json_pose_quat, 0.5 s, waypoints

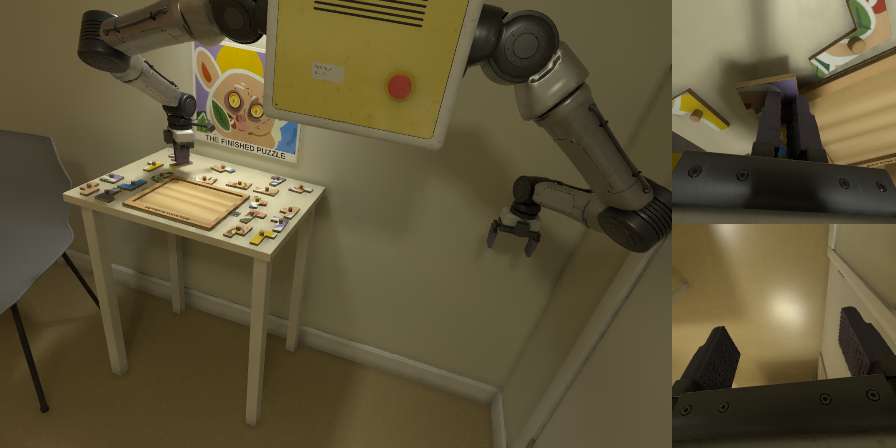R 325 -442 807, 0 0 -100, 0 -100 0, 94. L 381 580 825, -1 0 -100, -70 -72 0, 10. Base. Camera -719 -86 1340, 87 11 -49, 21 -97 14
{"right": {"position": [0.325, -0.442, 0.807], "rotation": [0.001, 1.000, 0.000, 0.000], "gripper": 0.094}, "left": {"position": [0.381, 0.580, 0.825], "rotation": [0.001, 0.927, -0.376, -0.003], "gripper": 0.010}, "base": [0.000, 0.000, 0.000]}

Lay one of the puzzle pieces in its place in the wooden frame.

{"left": {"position": [0.359, 0.570, 0.824], "rotation": [0.001, 1.000, -0.001, -0.001], "gripper": 0.000}}
